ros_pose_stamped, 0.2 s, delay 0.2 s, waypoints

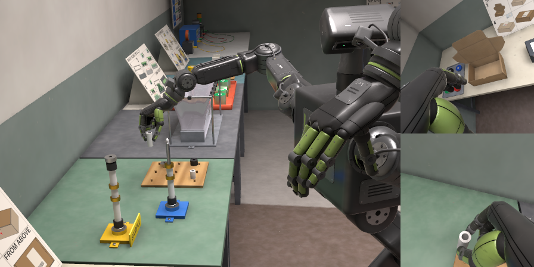R 432 -514 181, 21 38 -90, 87 -50 -1, 4, tips 15 33 124, 16 61 125, 7 44 65, -9 41 58, -21 40 53. L 326 460 457, 0 0 -100, -100 0 0, 96, tips 15 12 123, 21 -106 124, 4 -106 125, -13 -107 122, -28 -104 102. Base. Camera 657 1010 757, -24 -91 -35, -96 27 -5
right_pose: {position: {x: 0.4319, y: -0.5141, z: 0.1811}, orientation: {x: -0.844, y: -0.487, z: -0.191, w: 0.115}}
right_gripper: {position: 0.0044}
right_thumb: {thumb_x: 0.0146, thumb_y: 0.0330, thumb_z: 0.1237}
right_index: {index_x: 0.0155, index_y: 0.0606, index_z: 0.1247}
right_middle: {middle_x: 0.0068, middle_y: 0.0442, middle_z: 0.0646}
right_ring: {ring_x: -0.0095, ring_y: 0.0408, ring_z: 0.0577}
right_little: {little_x: -0.0212, little_y: 0.0404, little_z: 0.0526}
left_pose: {position: {x: 0.3263, y: 0.4602, z: 0.4573}, orientation: {x: 0.707, y: -0.707, z: 0.000, w: 0.000}}
left_gripper: {position: 0.0960}
left_thumb: {thumb_x: 0.0150, thumb_y: 0.0120, thumb_z: 0.1231}
left_index: {index_x: 0.0211, index_y: -0.1057, index_z: 0.1242}
left_middle: {middle_x: 0.0040, middle_y: -0.1062, middle_z: 0.1253}
left_ring: {ring_x: -0.0126, ring_y: -0.1069, ring_z: 0.1215}
left_little: {little_x: -0.0282, little_y: -0.1044, little_z: 0.1022}
base: {forward: 0.0000, left: 0.0000, turn_left: 0.000}

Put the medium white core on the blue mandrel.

right_pose: {position: {x: 0.4288, y: -0.4509, z: 0.2611}, orientation: {x: -0.844, y: -0.488, z: -0.191, w: 0.116}}
right_gripper: {position: 0.0000}
right_thumb: {thumb_x: 0.0165, thumb_y: 0.0516, thumb_z: 0.1176}
right_index: {index_x: 0.0184, index_y: 0.0421, index_z: 0.1177}
right_middle: {middle_x: 0.0068, middle_y: 0.0452, middle_z: 0.0629}
right_ring: {ring_x: -0.0103, ring_y: 0.0426, ring_z: 0.0557}
right_little: {little_x: -0.0213, little_y: 0.0415, little_z: 0.0515}
left_pose: {position: {x: 0.3260, y: 0.4606, z: 0.4573}, orientation: {x: 0.707, y: -0.707, z: 0.000, w: 0.000}}
base: {forward: 0.0002, left: 0.0004, turn_left: 0.000}
